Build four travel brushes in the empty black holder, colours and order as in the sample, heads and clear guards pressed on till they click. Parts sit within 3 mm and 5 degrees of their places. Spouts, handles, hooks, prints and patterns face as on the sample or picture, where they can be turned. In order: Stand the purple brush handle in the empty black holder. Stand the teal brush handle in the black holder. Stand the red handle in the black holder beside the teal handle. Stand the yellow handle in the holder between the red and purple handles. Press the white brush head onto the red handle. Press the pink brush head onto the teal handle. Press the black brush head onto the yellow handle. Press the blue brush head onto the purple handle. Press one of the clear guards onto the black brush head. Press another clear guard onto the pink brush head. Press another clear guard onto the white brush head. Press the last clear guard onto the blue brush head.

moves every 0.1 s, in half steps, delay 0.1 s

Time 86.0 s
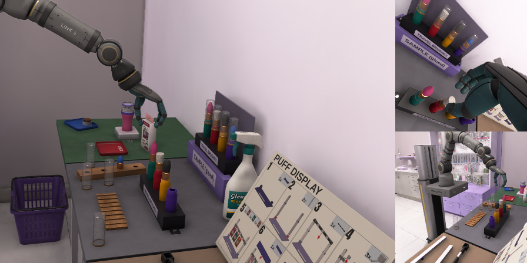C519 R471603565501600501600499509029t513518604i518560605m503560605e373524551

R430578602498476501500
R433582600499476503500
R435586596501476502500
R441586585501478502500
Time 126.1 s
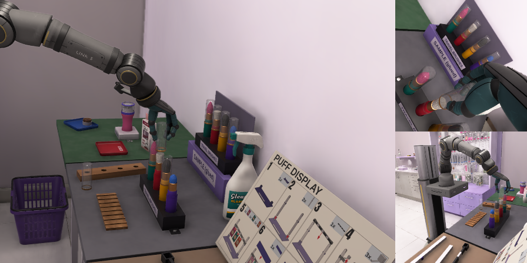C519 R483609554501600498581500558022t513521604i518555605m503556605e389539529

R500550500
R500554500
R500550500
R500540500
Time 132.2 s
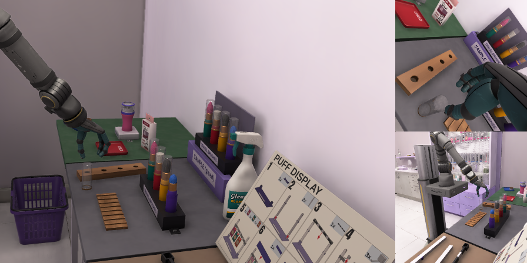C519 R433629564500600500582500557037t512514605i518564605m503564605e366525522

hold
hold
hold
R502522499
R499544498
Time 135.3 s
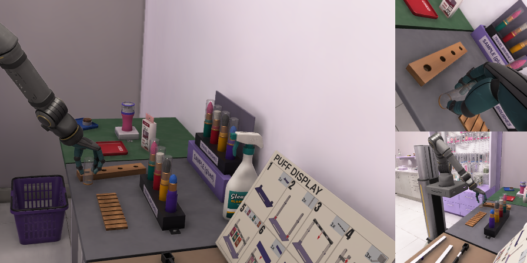C519 R435637562500600500583500556022t513522604i517557605m504557606e373531517

R598406438500512500500
R608410431500512500500
R612414426500512500500
R614418425499512498500
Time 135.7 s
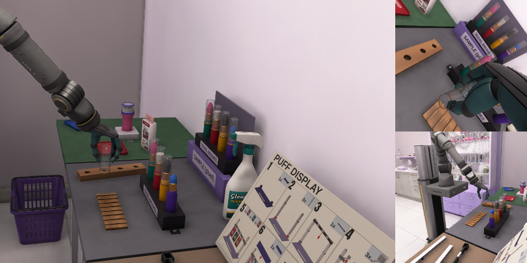C519 R450624552500600500586500551022t513522604i517557605m504557606e371526524

R615422424499512498500t500512497i500493499m500495498
R617426423499512498500t500513497m500494498
R620430421499512498500t500514497i500492498
R622436420499512498500
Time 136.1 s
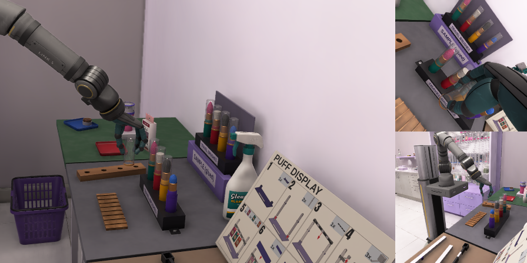C519 R468612540500600500589500546022t513522604i518556605m503557606e376529526

R622440420499514498500
R617452423499514498500t501514496
R608464428499514498500
R585486443498512497500
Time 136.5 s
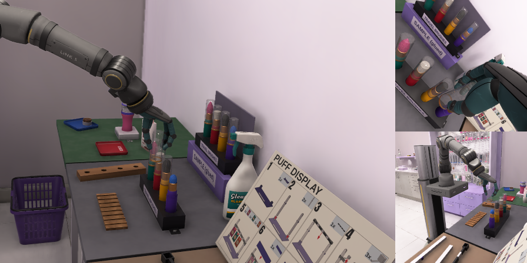C519 R486604528500600500592500539021t513523605i518556605m503557606e387539525

R558502461498510497500
R532508480
Rt501512497i499494498
Rt501509498i499495499m500495498
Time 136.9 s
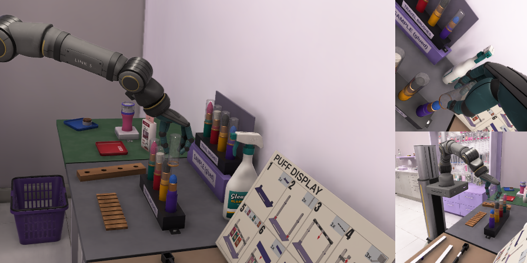C519 R493605524501600499593499536021t513523605i518556605m503557606e393546525

hold
R502500499
Rt500510497
hold
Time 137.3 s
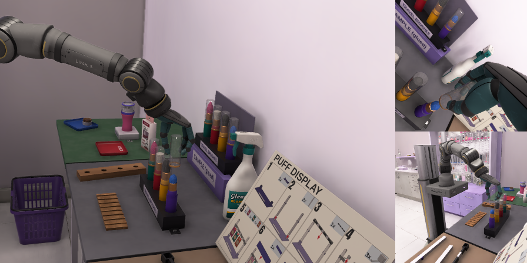C519 R493605523502600499594499535022t513522605i518556605m503557605e393546525

R500500500
R500506500
R500514500
R500524500
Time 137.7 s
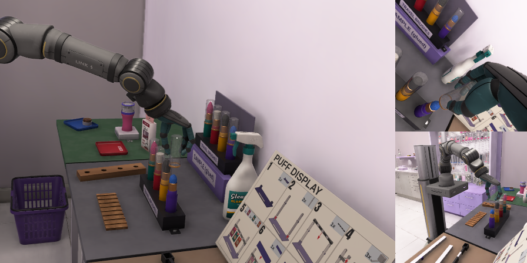C519 R494605523502600499594499535022t513522604i518556605m503557605e393546525

R500530500499500503500
R500534500
R500536500
R500542500
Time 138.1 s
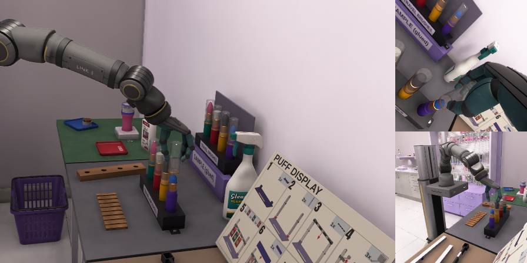C519 R494610523501600499594500535022t513522604i518556605m503557605e394548524

R500548500
R500548500
R500544500
R500534500t499510498
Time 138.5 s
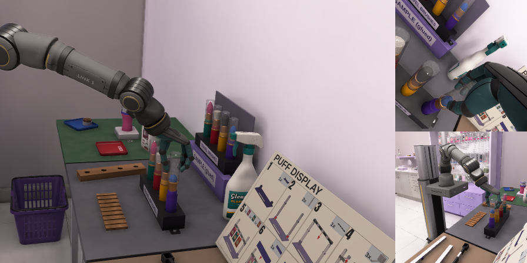C519 R493618523500600499594500535022t513522604i518556605m503557605e395550523

R500524500
hold
hold
hold
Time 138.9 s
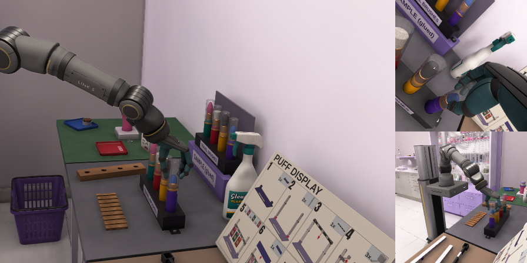C519 R493621523500600499594500535022t512522605i517556605m503557605e396552523

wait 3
R499500503
R499502503500496500500
R498504501500490500500
R500504500500478500500
R499504498500464500500
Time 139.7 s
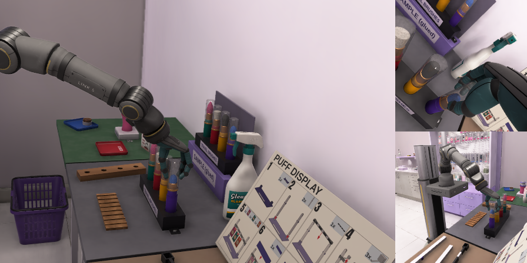C519 R493621524501600499593500538022t512522605i517556605m503557605e396553522

R500504500500454500500
R497504499502450499500
R499502498502448499500
R499502498502450499500
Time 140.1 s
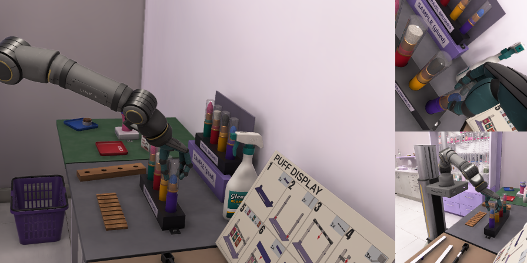C519 R493622524501600499581500558022t512522605i517556605m503557605e398561520

R499506498500462500500
R497510499501478502500
R497512499
R499512498503498501500
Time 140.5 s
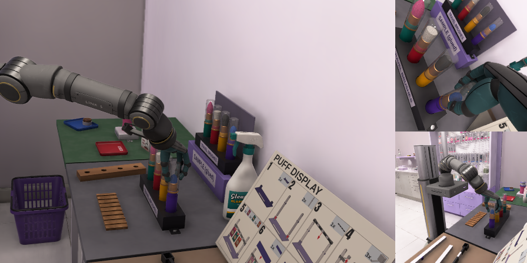C519 R493623523501600500569499573022t512522605i517556605m503557605e401570522

R499512498
R502512499
R500512500
R500510500
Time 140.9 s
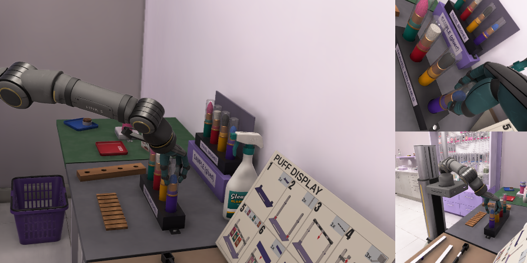C519 R493625523501600501568499573022t512522605i517556605m503557605e402572522

R500508500
Rt501511497i500494498
R500500500t502513497i500493498
hold
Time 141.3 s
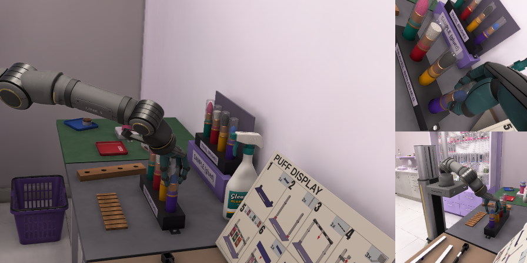C519 R493625523501600501568498573022t512522605i518556605m503557605e402572521

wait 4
R500500500t501510498i500495499m500496499
R500498500t500503500i500498500m500499500
Rt500499500i500501500m500501500
Rt500499500i500501500m500501500
Rt500498500i500502500m500502500
R500496500t500498500i500502500m500502500
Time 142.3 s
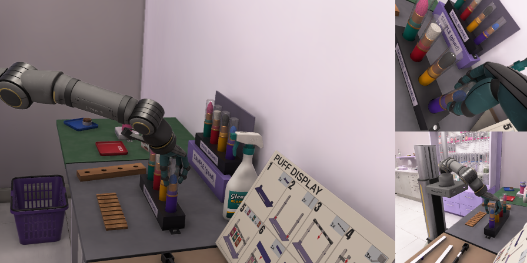C519 R493625523501600501568499573026t512520605i518558605m503559605e402572521

R500484500t500494500i500506500m500506500
R500466500t500490500i500511500m500510500
R500438500t500490500i500510500m501510500
R498414501
R488394496i499503500
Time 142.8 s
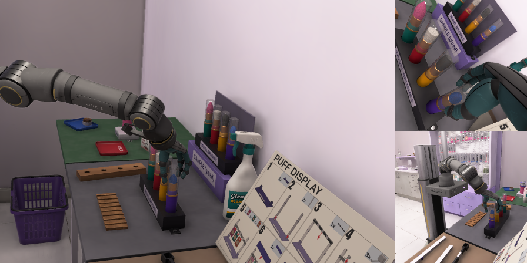C519 R493619523501600501568499573046t512510605i518568605m503569605e402569522

R475388490
R453402482i500501500
R438424478
R439450479
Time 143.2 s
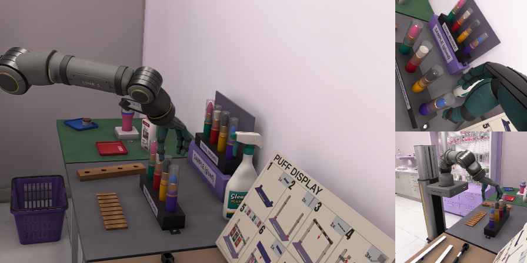C519 R489603521501600501569499573050t512508605i518570605m504571605e396556519

R450468485
R469484492
hold
R494496499
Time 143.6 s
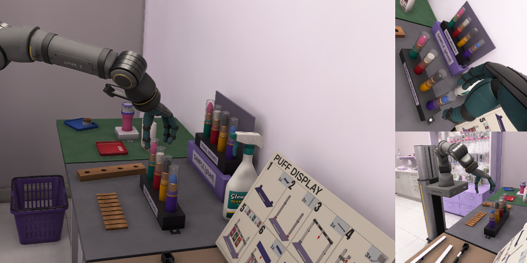C519 R482598519501600501569499573050t512508605i518571605m504571605e390547516

hold
R500498500
hold
hold
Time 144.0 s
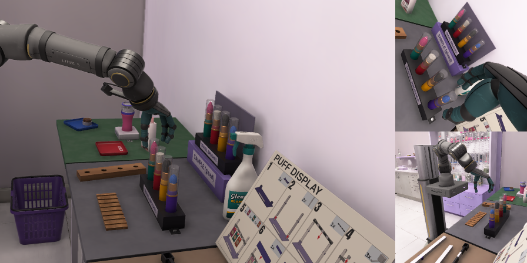C519 R481598519501600501568499573050t512508605i518571605m504571605e389547516

hold
hold
hold
hold
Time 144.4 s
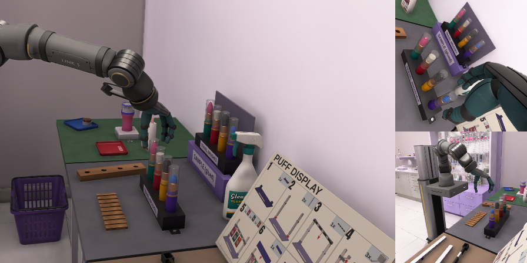C519 R481598519501600501568499573050t512508605i518571605m504571605e389547516

done
